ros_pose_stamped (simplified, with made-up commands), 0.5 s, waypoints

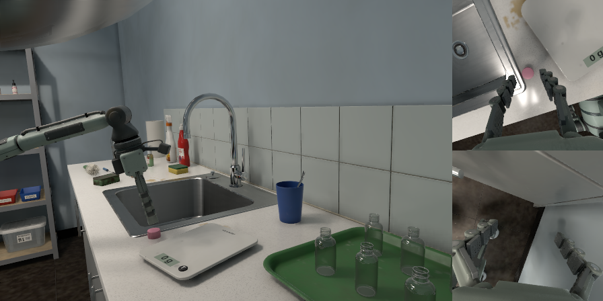R 326 -269 383, 25 -10 -96, 12 -98 13, 116. L 515 392 976, 20 -4 -98, -17 -98 1, 54. Camera 327 -370 1236, 47 87 -15, 88 -48 -5
right_pose: {position: {x: 0.3262, y: -0.2687, z: 0.3825}, orientation: {x: 0.988, y: 0.066, z: 0.123, w: 0.060}}
right_gripper: {position: 0.1160}
left_pose: {position: {x: 0.5152, y: 0.3916, z: 0.9761}, orientation: {x: 0.991, y: -0.087, z: 0.104, w: 0.012}}
left_gripper: {position: 0.0539}

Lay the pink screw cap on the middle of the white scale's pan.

left_pose: {position: {x: 0.5154, y: 0.3931, z: 0.9502}, orientation: {x: 0.991, y: -0.086, z: 0.104, w: 0.010}}
